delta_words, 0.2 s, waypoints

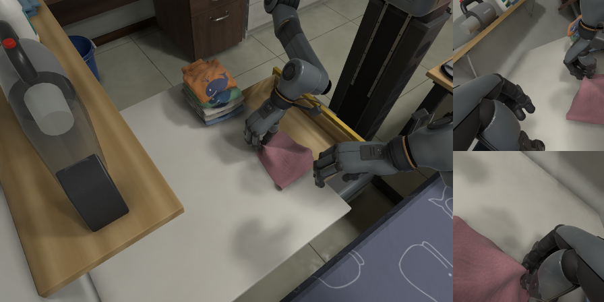R 104 728 538, 5 100 1, -89 6 -44, 0, tips 16 43 121, 25 58 124, 6 57 124, -13 53 121. L 234 585 351, -17 98 5, 97 17 -16, 40, tips 16 -18 124, 26 -75 125, 6 -75 125, -15 -76 121. Base. Camera 1496, 0 82 57, 100 0 0

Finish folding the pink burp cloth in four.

R up 15 near 1 ccw 1 tipleft 1t502512495i499490496m500496498r500499500 L right 0 open 1t501500500i500500500m500500500r500500500 B500500500
